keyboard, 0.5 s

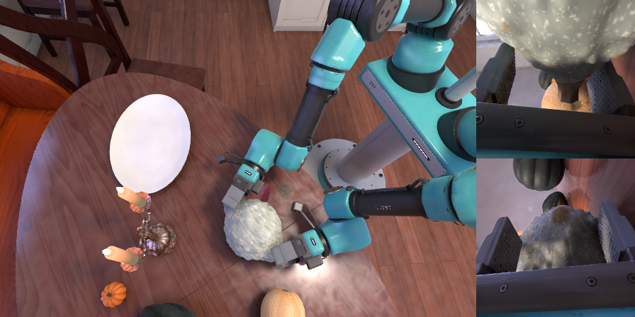R 19 667 162, -52 19 -83, 11 98 15, 81. L 135 657 24, -93 17 -33, 21 97 -11, 77. Camera 744, 5 91 40, 100 -5 0

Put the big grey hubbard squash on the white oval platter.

R> d7 r35 w5 x7 L> d6 r35 w7 x7
